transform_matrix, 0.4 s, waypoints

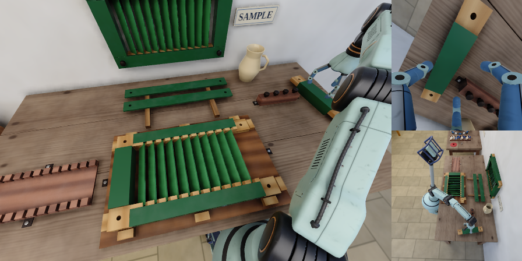R 450 -472 86, 0 0 -100, -14 99 0, 101, tips 0 -59 147, 50 29 146, -51 29 147. Base. Head -11 56. Camera 46 196 518, 55 -11 -83, -19 -98 0
matrix: -0.991 -0.137 -0.004 0.450 -0.137 0.991 0.000 -0.472 0.004 0.001 -1.000 0.086; gripper: 0.101; thumb: 0.000 -0.059 0.147; index: 0.050 0.029 0.146; middle: -0.051 0.029 0.147
base: 0.000 0.000 0.000
head: -0.195 0.981

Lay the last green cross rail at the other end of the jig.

matrix: -0.988 -0.154 0.005 0.459 -0.154 0.988 -0.001 -0.485 -0.004 -0.002 -1.000 0.032; gripper: 0.102; index: 0.051 0.029 0.146
